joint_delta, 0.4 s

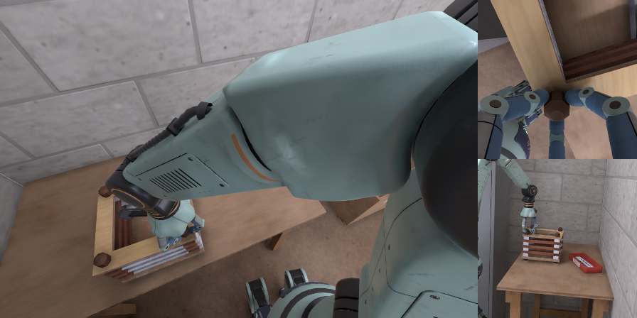R joints -52 6 121 -10 47 98, 227 298 185, 0 1 -100, 77 -64 0, 23, tips 0 -20 145, 16 10 145, -18 10 145. Torso joints 242. Base. Head -13 53. Camera 46 194 682, 59 -13 -80, -22 -98 0

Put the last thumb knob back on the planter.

R500502502498496704485t500508497i487496494m512493494 B500500500
